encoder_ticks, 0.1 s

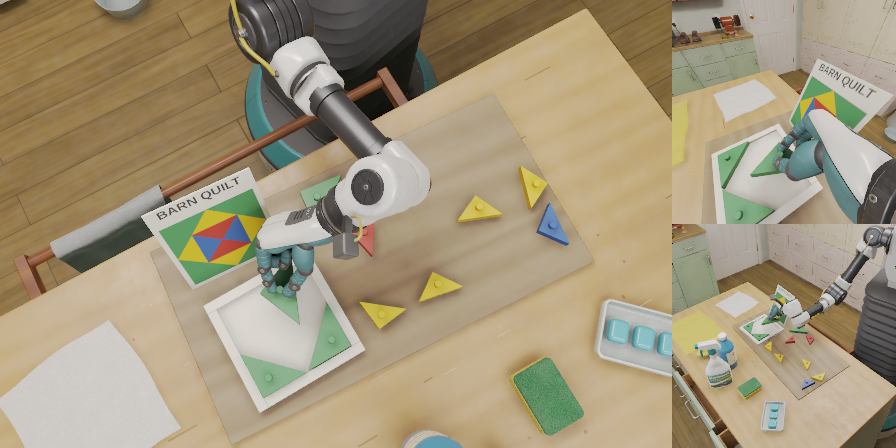R joints 21 18 76 -35 -106 147, 428 -526 975, 33 -54 -78, -85 -52 -1, 1, tips 15 33 124, 16 54 126, 6 44 65, -10 43 58, -22 41 52. Torso joints 448. Base. Camera 585 -558 1850, -19 17 -97, 68 74 0
2292,2255,2910,1649,846,3715,1,15,33,124,16,54,126,6,44,65,-10,43,58,-22,41,52,448,0,0,2048

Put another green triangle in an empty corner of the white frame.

2384,2297,2734,1701,809,3835,0,16,42,121,17,46,123,6,45,63,-11,44,56,-22,42,52,448,0,0,2048
